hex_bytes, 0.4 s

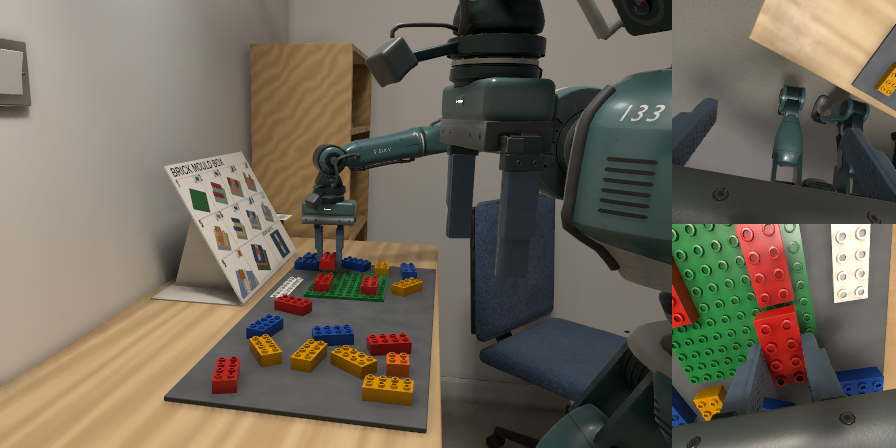R -9 303 1132, 1 100 1, -99 1 15, 30. L 117 97 417, 0 100 0, -8 0 100, 110. Base. Camera 368, 0 20 98, 100 -2 0

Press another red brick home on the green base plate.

7F07FF8857D082D800FFF800800800800800800000800800800
